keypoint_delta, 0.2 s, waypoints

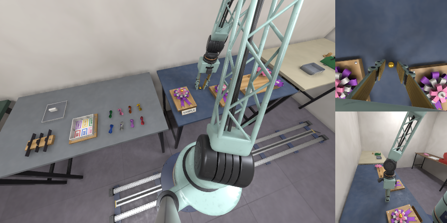R 276 673 684, 0 100 0, 100 0 4, 46. Base. Camera 689, 0 84 54, 100 0 0

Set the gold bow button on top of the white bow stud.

R500499500529500501471500499
